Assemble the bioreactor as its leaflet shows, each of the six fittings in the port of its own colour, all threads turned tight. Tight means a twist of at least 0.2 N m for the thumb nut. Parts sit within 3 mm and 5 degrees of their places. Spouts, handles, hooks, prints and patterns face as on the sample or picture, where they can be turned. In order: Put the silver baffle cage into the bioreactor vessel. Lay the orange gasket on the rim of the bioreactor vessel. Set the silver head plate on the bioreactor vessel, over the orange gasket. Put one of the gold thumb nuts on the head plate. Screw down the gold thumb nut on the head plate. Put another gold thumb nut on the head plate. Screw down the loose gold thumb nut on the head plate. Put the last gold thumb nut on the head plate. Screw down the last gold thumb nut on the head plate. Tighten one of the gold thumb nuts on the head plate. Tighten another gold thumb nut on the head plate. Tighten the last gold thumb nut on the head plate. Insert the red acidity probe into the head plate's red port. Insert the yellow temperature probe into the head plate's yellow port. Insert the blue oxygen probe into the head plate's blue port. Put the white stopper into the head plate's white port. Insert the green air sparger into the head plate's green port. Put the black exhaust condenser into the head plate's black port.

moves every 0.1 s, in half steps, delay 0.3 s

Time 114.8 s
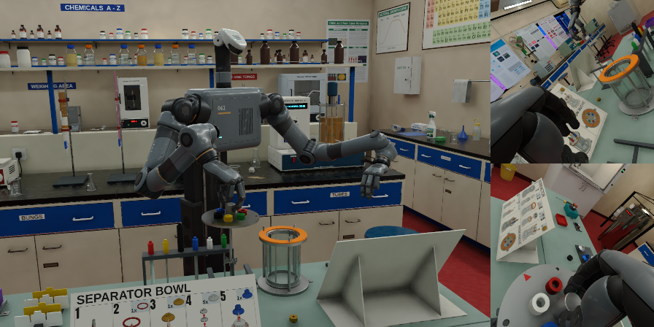C511 R490587550500600500589500454021t517528623i525565625m506565625r486543556e418588613 L617611647481594471552534578032t517478623i526429624m506429624r487460567e572584732

R559462585500462500500e535500482
R558468581500462500500e534498481
R556474580500462500500e531494479
R556478580500462500500e517482467
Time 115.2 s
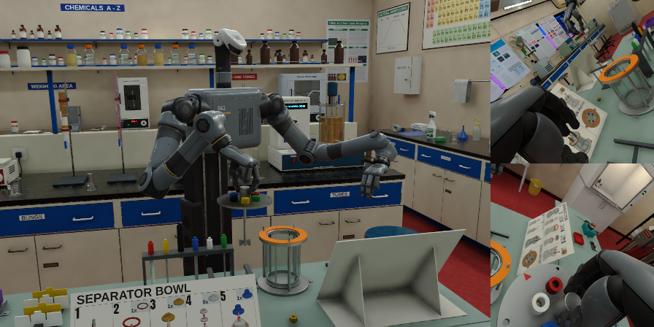C511 R502579566500600500597500476021t517528623i525565625m506565625r486543556e424588609 L617611647481594471552534578032t517478623i526429624m506429624r487460567e572584732

R556480583500462500500e518480466
R559484585501462498500
R561488586501464498500
R558498581500468500500
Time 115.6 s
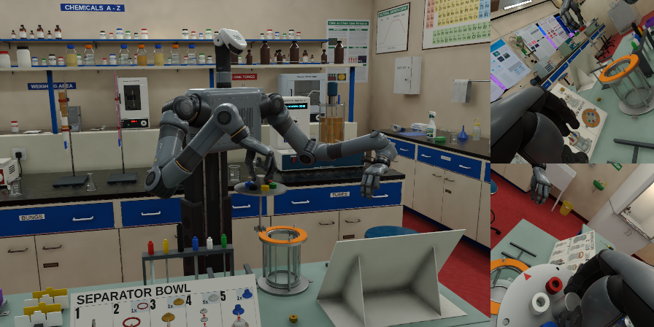C511 R513576581500600499600500501021t517528623i525565625m506565625r486543556e428586605 L617611647481594471552534578032t517478623i526429624m506429624r487460567e572584732

R550506572500476500500
R533514551501484498500
R519524531501490498500
R505542512
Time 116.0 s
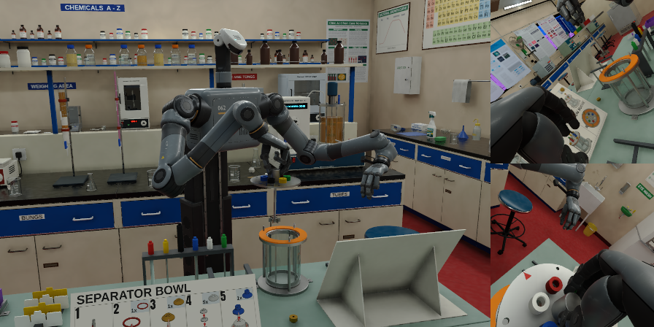C511 R526575598500600499596501527021t517528623i525565625m506565625r486543556e437584601 L617611647481594471552534578032t517478623i526429624m506429624r487460567e572584732

R499558504
R497568500e468524533
R499572502e469524534
R500572503
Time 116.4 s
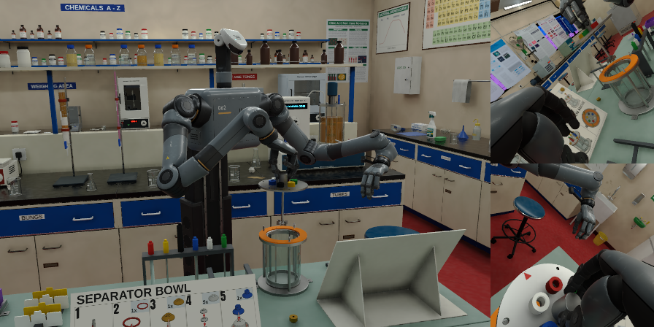C511 R532583606500600499593501536021t517528623i525565625m506565625r486543556e438585603 L617611648481594471552534578032t517478623i526429624m506429624r487460567e572584732

R500570503
R499570502
R497566500
R499548502
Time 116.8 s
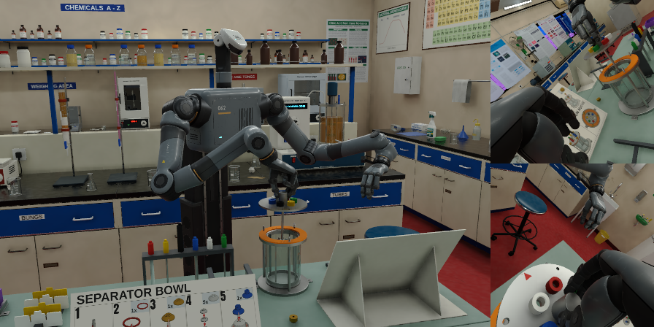C511 R532602606500600499594501535021t517528623i525565625m506565625r486543556e430590611 L617611647481594471552534578032t517478623i526429624m506429624r487460567e572584732

R499528502
R499510504
hold
R499490502
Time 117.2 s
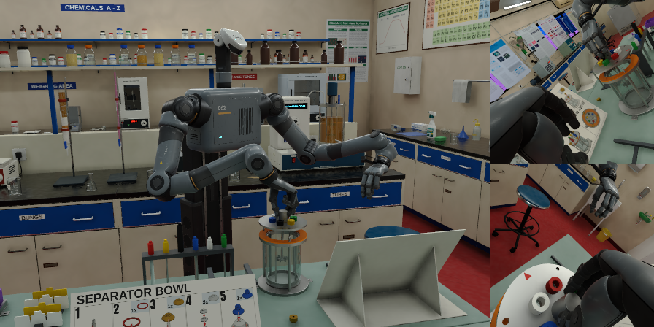C511 R532616605500600499594501535021t518528623i525565625m506565625r486543556e427592614 L617611647481594471552534578032t517478623i526429624m506429624r487460567e572584732

hold
hold
hold
R499490502
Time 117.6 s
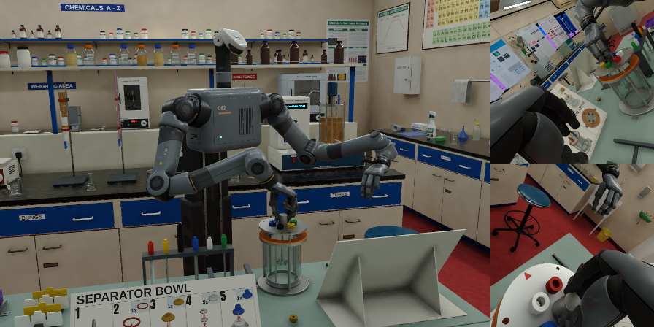C511 R532618606500600499594501535021t518528623i525565625m506565625r486543556e427592615 L617611648481594471552534578032t517478623i526429624m506429624r487460567e572584732

R497488503
hold
hold
hold
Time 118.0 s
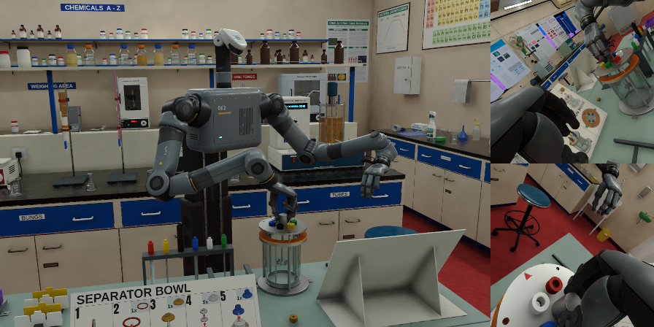C511 R532617606500600499594501535021t518528623i525565625m506565625r486543556e427592614 L617611647481594471552534578032t517478623i526429624m506429624r487460567e572584732

R499498502501496496500t503531488
R499504502
R497502503503496497500
R497496503501498498500
